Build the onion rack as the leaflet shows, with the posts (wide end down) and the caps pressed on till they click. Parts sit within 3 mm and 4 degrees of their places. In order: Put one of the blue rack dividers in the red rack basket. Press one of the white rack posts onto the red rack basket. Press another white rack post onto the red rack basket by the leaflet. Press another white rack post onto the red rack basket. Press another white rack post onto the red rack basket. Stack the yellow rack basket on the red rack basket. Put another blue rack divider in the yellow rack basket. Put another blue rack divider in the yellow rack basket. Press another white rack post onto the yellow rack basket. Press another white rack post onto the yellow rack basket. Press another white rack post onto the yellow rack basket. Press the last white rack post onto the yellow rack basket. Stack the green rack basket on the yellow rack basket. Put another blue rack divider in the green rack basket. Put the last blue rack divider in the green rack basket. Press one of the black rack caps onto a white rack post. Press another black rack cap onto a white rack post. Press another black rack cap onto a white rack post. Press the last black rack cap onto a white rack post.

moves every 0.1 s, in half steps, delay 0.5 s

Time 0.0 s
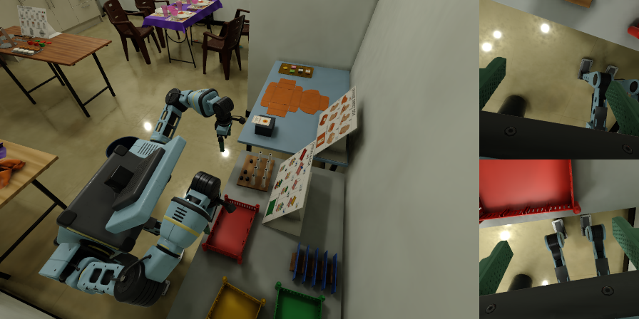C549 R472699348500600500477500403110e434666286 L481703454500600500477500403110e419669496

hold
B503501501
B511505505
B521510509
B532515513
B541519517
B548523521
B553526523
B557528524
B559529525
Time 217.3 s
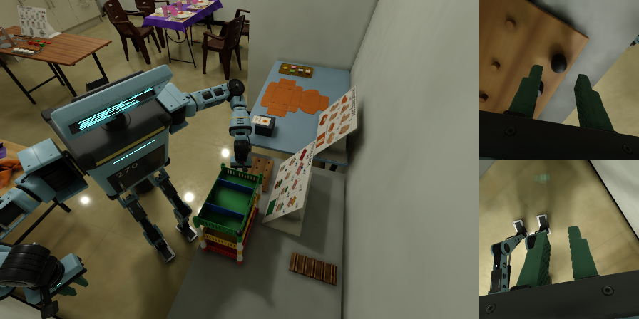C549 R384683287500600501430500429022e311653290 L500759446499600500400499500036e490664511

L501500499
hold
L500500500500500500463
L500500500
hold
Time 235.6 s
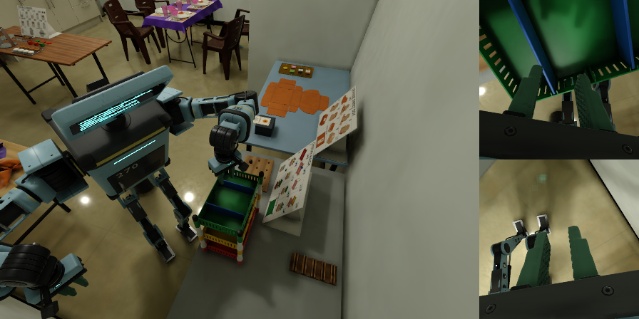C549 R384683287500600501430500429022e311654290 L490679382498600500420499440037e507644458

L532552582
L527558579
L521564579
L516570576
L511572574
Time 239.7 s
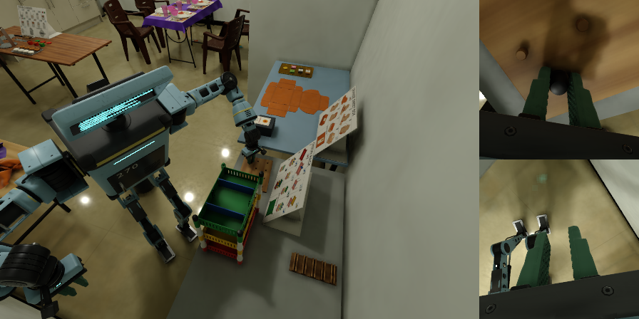C549 R384683287500600501430500429022e312654290 L516767478500600499421500439019e480660522

L492414483e463488531
L485404473e468490524
L477406461501502501500e480490516
L474410451e493496504
L471416442e504500496
L467422438501500501500e513506491
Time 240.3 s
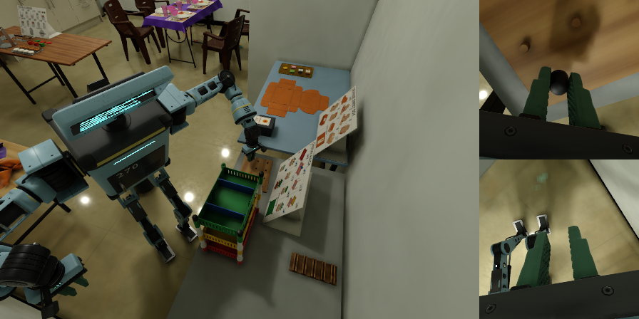C549 R384683287500600501430500429022e312653290 L515756476501600499421500439019e475658526

L464424432
L463430431
L463432428501500501500
L463432428
L463432428
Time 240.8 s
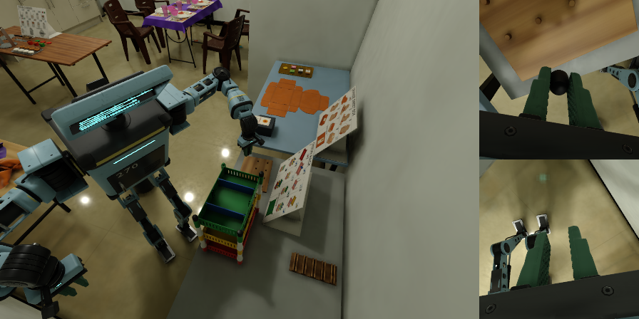C549 R384683287500600501430500429022e311653290 L508732462500600499421500439019e473657528

L462434429501500499500
L462434429
L463432428
L463432428
L463432428e547476410
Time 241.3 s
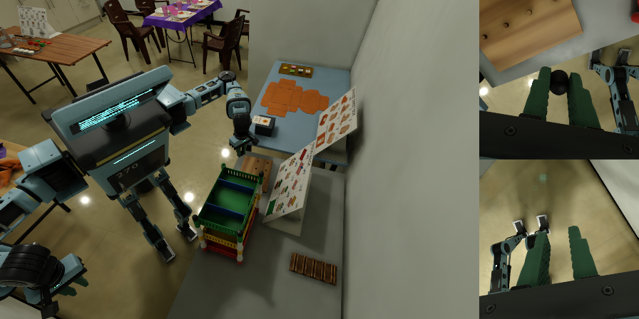C549 R384683287500600501430500429022e312653290 L499712442500600500421499439019e484658518

L463434428e539464404
L464436429
L468454439
L475476452500500500500
L487496471
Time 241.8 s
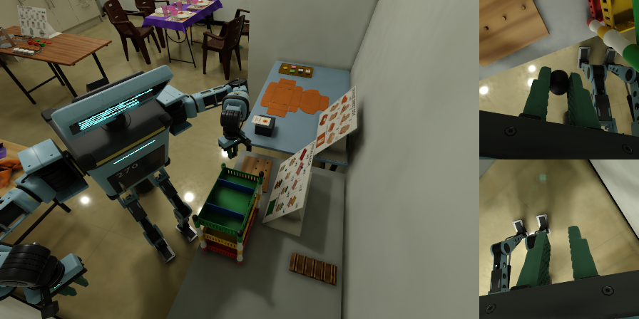C549 R384683287500600501430500429022e312654290 L489694422500600500421500439019e499655496

L496508490
L500510500
hold
hold
hold
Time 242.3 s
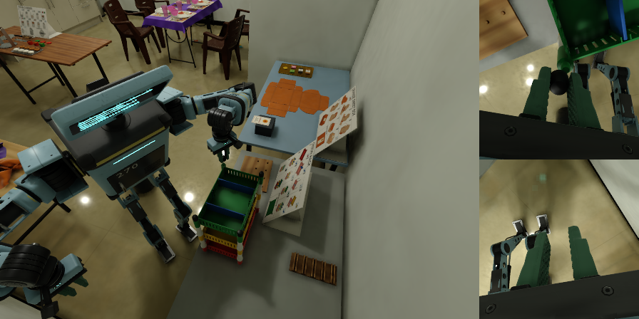C549 R384683286500600501430500429022e312653290 L482684407500600500421500439019e505648477

L499502499
L499504496499502501500
L499506496
L500508497
L500510500
L500512500
L500512500
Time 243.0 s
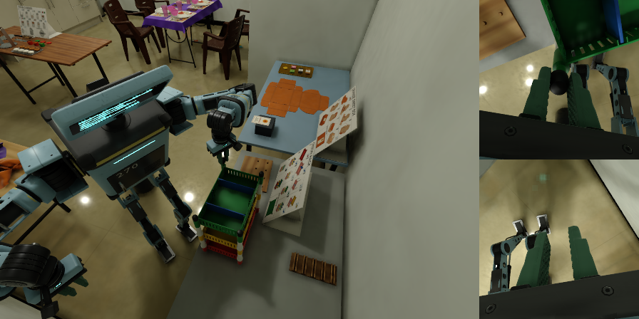C549 R384683287500600501430500429022e311653290 L481685406500600500421500439019e505649477

L500512500
L500510500
L500510500
L500512500
L500512500
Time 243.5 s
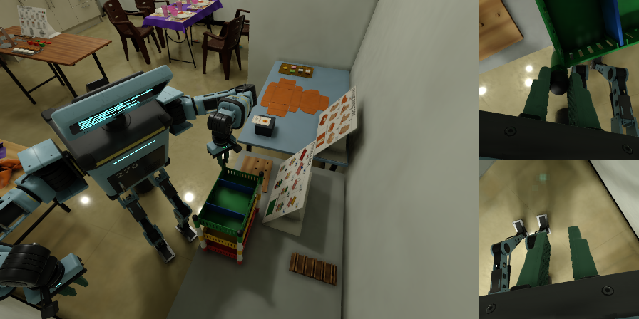C549 R384683287500600501430500429022e311653290 L481688406499600499420499440019e506650477

L500516500
L500518500
L501500499500500500500
L500500500501500501500
hold
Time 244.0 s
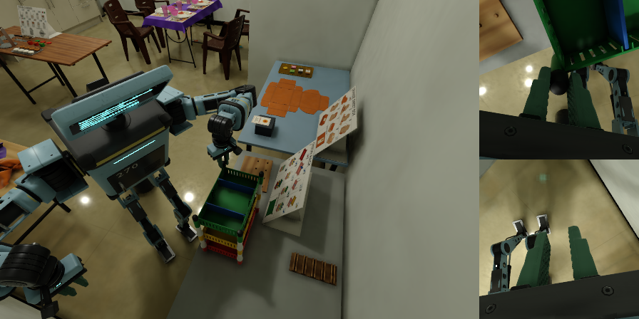C549 R384683287500600501430500429022e311653290 L481690406499600499420499440019e506651478

hold
hold
hold
L500500500501500501515
hold
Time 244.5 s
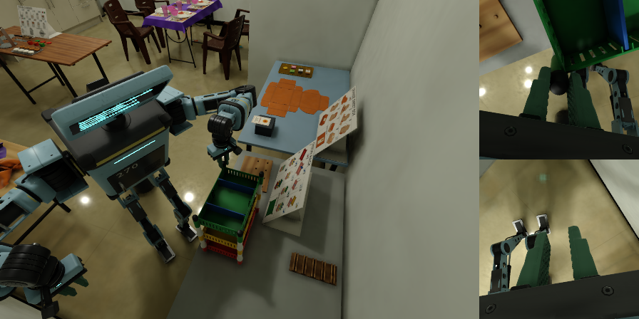C549 R384683287500600501430500429022e312654290 L482690406499600499420499440019e506651478

hold
L499500501
L499498501500500500507
L500476503
L498448510500500500521
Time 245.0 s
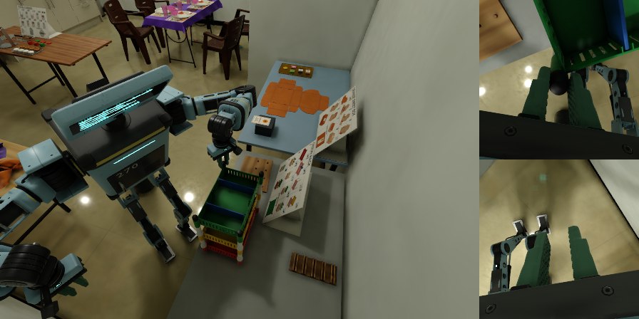C549 R384683287500600501430500429022e311653290 L482690406499600499420499439034e506651478

L493442539
L486452573500500500514
L482468596
L481480603
L481488588
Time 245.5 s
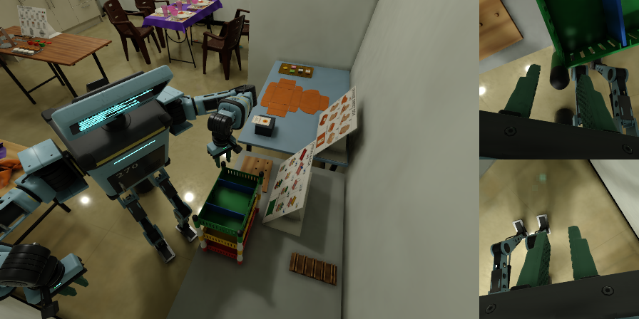C549 R384683287500600501430500429022e312653290 L481685407499600499420499440056e505649478

L485492572
L491496544
hold
hold
hold
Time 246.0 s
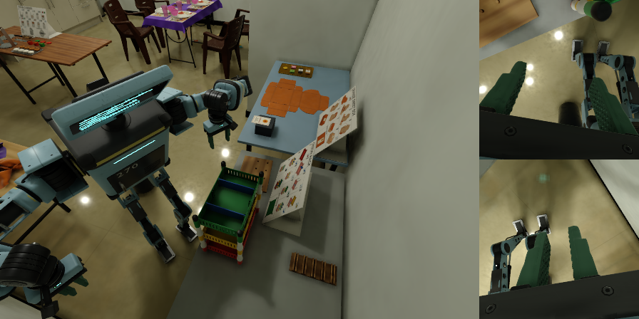C549 R384683287500600501430500429022e311653290 L476676430499600498420498440070e498649499

hold
hold
hold
hold
hold
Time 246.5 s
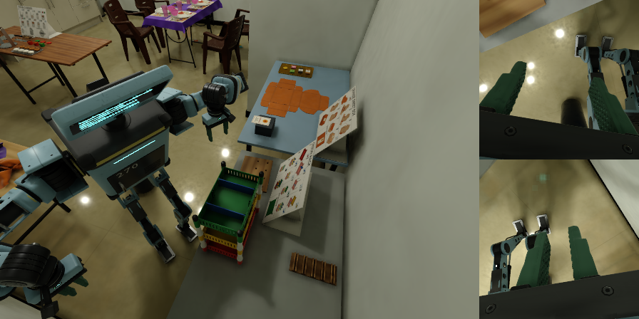C549 R384683286500600501430500429022e311653290 L475675435499600499420499440070e495650504

hold
hold
hold
hold
hold
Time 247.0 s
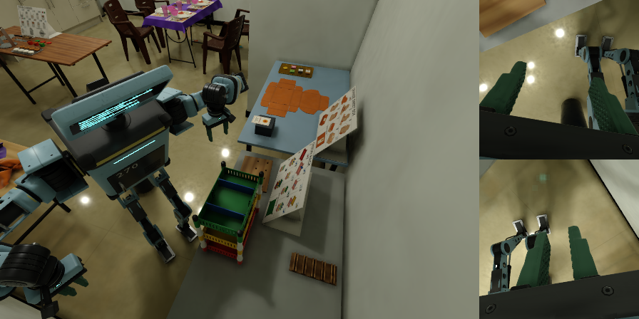C549 R384683287500600501430500429022e311653290 L475675435499600499420499440070e495650504

hold
hold
